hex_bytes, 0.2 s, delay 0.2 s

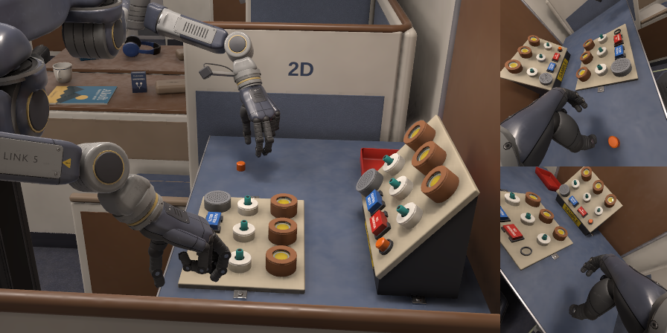R -95 567 748, 0 100 0, 96 0 27, 68, tips 15 5 124, 24 88 126, 6 88 126, -10 40 66, -22 39 59. L 13 615 1317, 0 100 0, -45 0 89, 55, tips 15 -11 124, 24 -82 126, 6 -82 125, -10 -40 66, -22 -39 60. Base. Camera 699, 0 46 89, 100 0 0

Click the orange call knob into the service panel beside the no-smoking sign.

8008008008008008004AD80080080080080080080080080080080080080080080082A8758858008008006C5800800800800800800800800800800800800800800800800800800
